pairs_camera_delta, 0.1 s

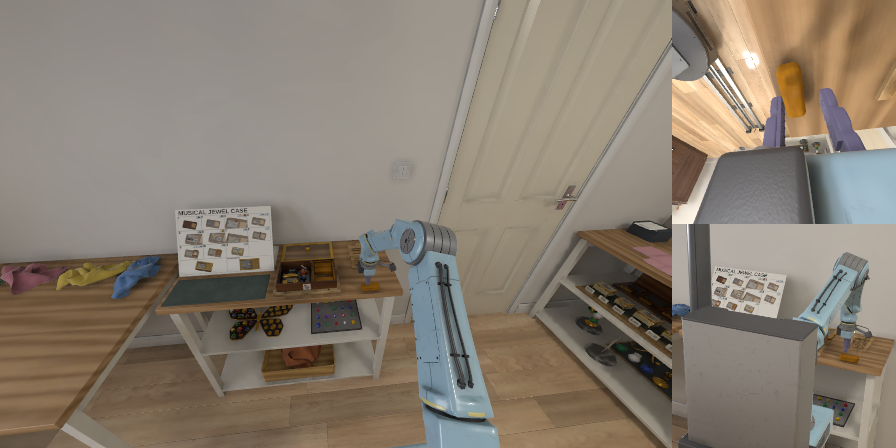R 128 233 918, 0 85 52, -10 -52 85, 35. Base. Camera 1534, 0 -85 -52

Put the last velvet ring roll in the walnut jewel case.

position x=+18 y=+10 z=-1 rotation rx=-0.1 ry=+0.0 rz=-0.1
